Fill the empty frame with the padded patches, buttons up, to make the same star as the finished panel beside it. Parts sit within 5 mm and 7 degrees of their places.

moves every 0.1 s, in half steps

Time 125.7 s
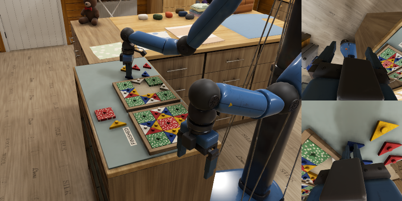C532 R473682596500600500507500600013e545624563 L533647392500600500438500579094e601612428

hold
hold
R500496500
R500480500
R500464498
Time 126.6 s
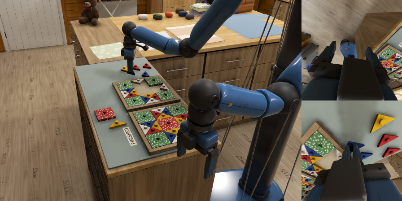C532 R477673591500600501507499600012e549627560 L533647392500600500438500579094e601612428

R579498418500494500500
R579500416500494500500
R559500437
R537500464
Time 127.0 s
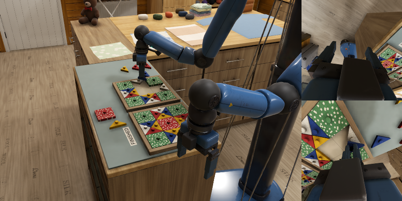C532 R492672574500600501503499600012e566635550 L533647391500600500438500579094e600612428

R515502484
hold
hold
hold
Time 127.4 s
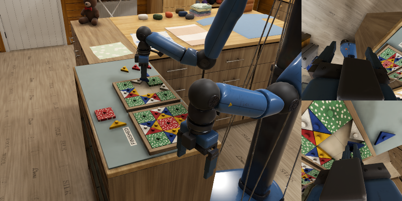C532 R494672572501600501503499600012e567635549 L533647392500600500438500579094e600612428

hold
hold
hold
R502514500500498500500
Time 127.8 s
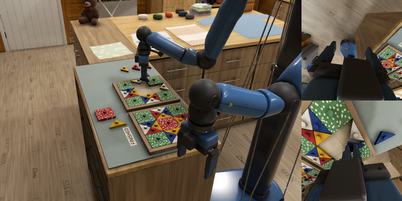C532 R494672572501600501503499600012e567635549 L533647392500600500438500579094e601612428

R502526500
R502528500498498502500
R502522500
R501514504500500500500
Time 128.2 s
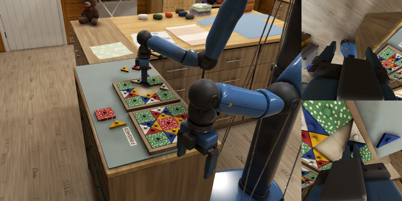C532 R495678572500600500501500600012e569636549 L533647392500600500438500579094e601612428

R501510506
R499508506
R499506504
hold
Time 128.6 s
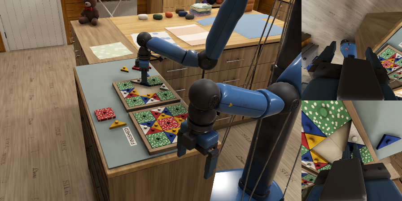C532 R495680573500600500501500600012e569636549 L533647392500600500438500579094e601612428

hold
R500500500500500500511
hold
hold
hold
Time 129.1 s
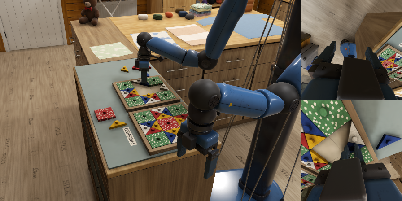C532 R495680573500600500501500600024e569636549 L533647392500600500438500579094e601612428

R502498500
R502486500
R502472500
R501468508
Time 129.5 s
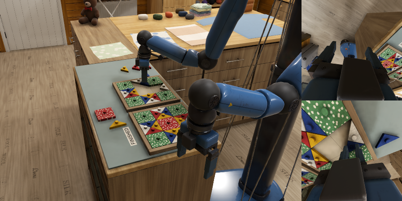C532 R495677573500600500501500600023e569636549 L533647392500600500438500579094e601612428

R501472520
R502484551
R504494582
R505498600500502500500
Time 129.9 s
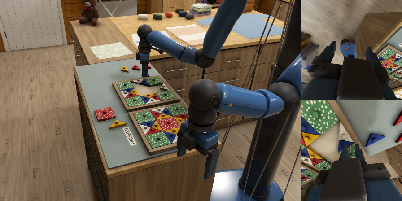C532 R495673584500600500501500600023e566635553 L533647391500600500438500579094e601612428

R506502598
R504502574500502500500
R503500543
R501498518
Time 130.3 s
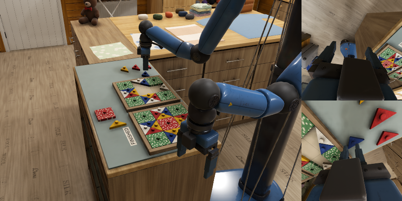C532 R496674601500600499503501600023e562632560 L533647392500600500438500579094e601612428

hold
hold
hold
hold
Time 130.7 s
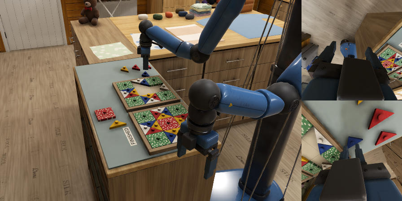C532 R496673601500600500503500600023e562632560 L533647391500600500438500579094e601612428

R498518502
R498532502
R498534502
R498528502
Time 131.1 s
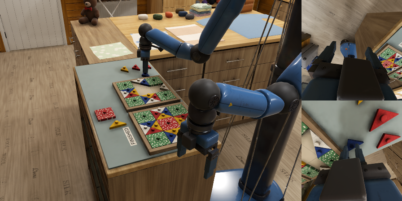C532 R496679602500600500503500600023e562632560 L533647392500600500438500579094e601612428

R500520500
R500512500
hold
hold
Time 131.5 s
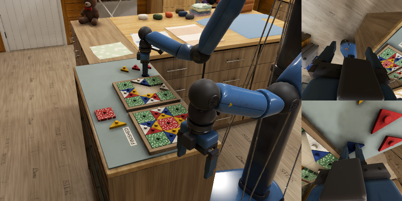C532 R495682602500600500503500600023e562632560 L533647392500600500438500579094e601612428

hold
R500500500500502502477
hold
R502498500500500500500
hold
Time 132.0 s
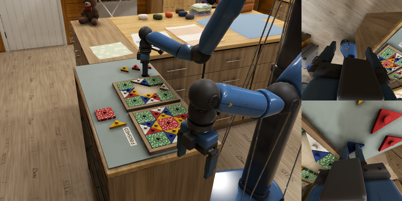C532 R495682602500600500504500600020e563633560 L533647392500600500438500579094e601612428

R500500500
hold
R500490500
R500474500
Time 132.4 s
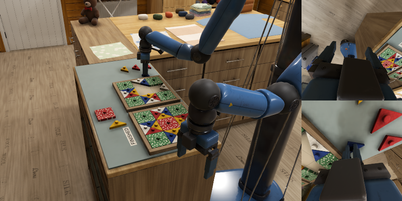C532 R496682602500600500503500600013e563633560 L533647392500600500438500579094e601612428

R501464496500502500500
R504462488500510500500
R513468470500530500500
R526482442500556500500
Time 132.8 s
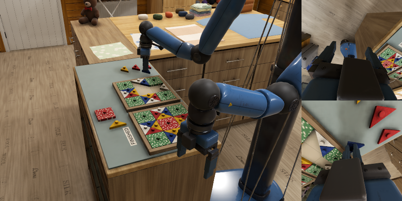C532 R497673598500600500514500599013e564633558 L533647392500600500438500579094e601612428

R536494419498578500500
R542498406498590500500
R543500402498594500500
R543500404498592500500
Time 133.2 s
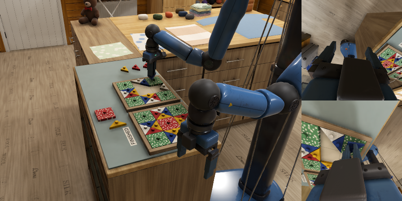C532 R505673579499600500572500570013e576637549 L533647392500600500438500579094e601612428

R542500408498592500500
R540502409498592500500
R536502417498582500500
R524500441498558500500
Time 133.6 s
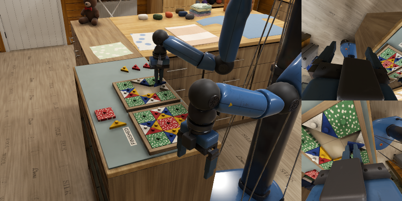C532 R514673559500600500599500510013e589638543 L533647392500600500438500579094e600612428

R514500466498534500500
R507502485498514500500
R500500498500504500500
hold
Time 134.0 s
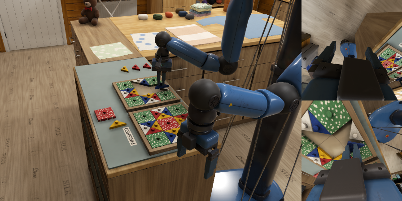C532 R516673554500600500600500495013e591638542 L533647392500600500438500579094e601612428

hold
hold
R500512498
R498526498
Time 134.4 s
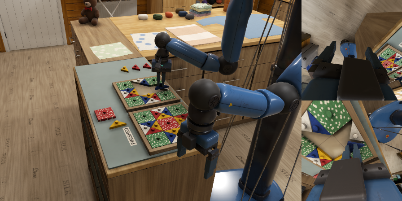C532 R516675554500600500600500495013e591638542 L533647392500600500438500579094e601612428

R498528498
R500522498
R504516499
R508510499
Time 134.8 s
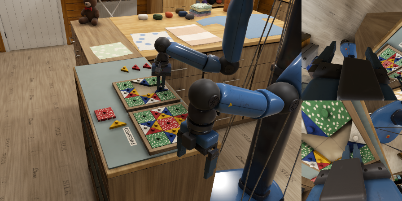C532 R516679554500600500600500495013e593638542 L533647392500600500438500579094e601612428

R506506499
R504504501
hold
R500502500
hold
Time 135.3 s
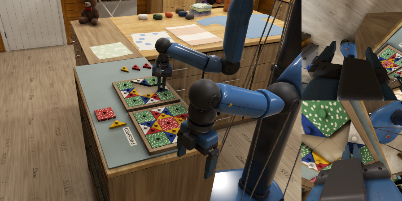C532 R517680554500600500600500495013e594638542 L533647392500600500438500579094e601612428

hold
R500502500498500500511
hold
R500502500500500500500
hold
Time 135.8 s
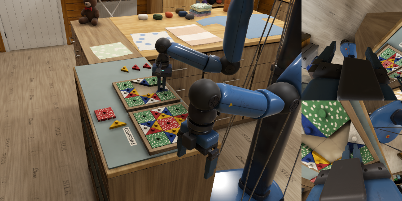C532 R517680554500600500600500495019e594638542 L533647392500600500438500579094e601612428

hold
hold
R502492500
R502476500
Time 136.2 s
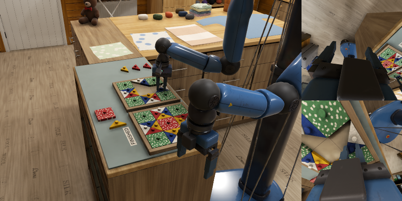C532 R517680554500600500600500495024e594638542 L533647392500600500438500579094e601612428

R499468504
R496470512
R490478533500502500500
R483488564500504500500
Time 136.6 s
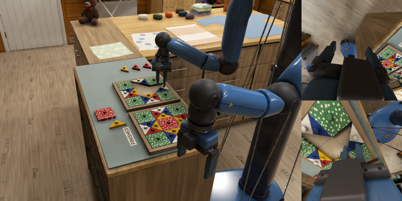C532 R516673557500600499600500494024e591638542 L533647391500600500438500579094e601612428

R477496589500506500500
R472500605500508500500
R471500613502508500500
R471500615502508500500
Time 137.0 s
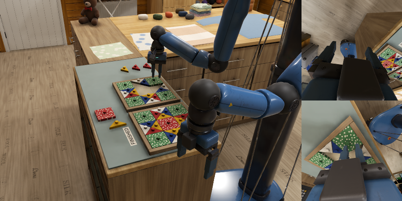C532 R510673579500600499599500489024e579638547 L533647392500600500438500579094e601612428

R471500615502506500500
R471500615502506498500
R471500613502508498500
R469500612502508500500
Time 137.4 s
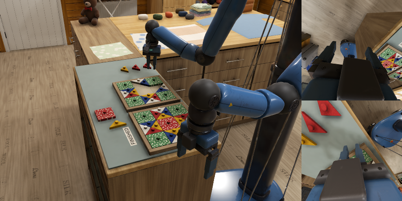C532 R503673604500600499599500483024e566634559 L533647392500600500438500579094e601612428

R469500610500508500500
R472500605500506500500
R478500585502504500500
R485500554502504500500
